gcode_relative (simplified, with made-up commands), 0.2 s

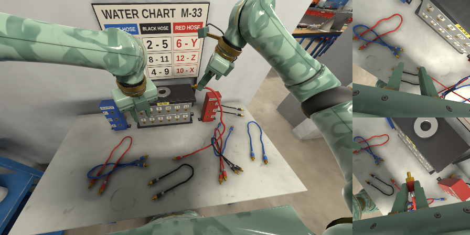R 493 -143 340, 17 36 -92, 90 -44 -1, 14. L 421 76 281, 11 5 -99, 42 -91 0, 32. Base. Camera 135 -9 580, 66 -8 -75, -12 -99 0

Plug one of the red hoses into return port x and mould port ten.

T1 G91 G1 X0.8 Y-3.5 Z35.0 A-1.0 B0.6 C-1.0 S0.0
